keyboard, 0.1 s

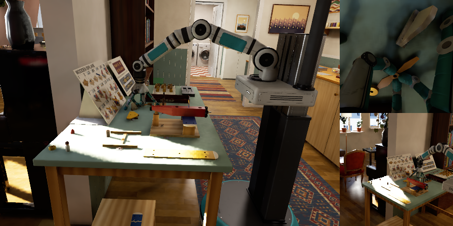R -168 455 1376, 1 100 0, -50 0 87, 10, tips 0 -14 132, 108 -35 134, 7 10 131, -7 12 132, -106 -34 135. Base. Camera 455, 1 34 94, 100 -4 0

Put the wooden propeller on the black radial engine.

> r3 x10 little 1 0 0
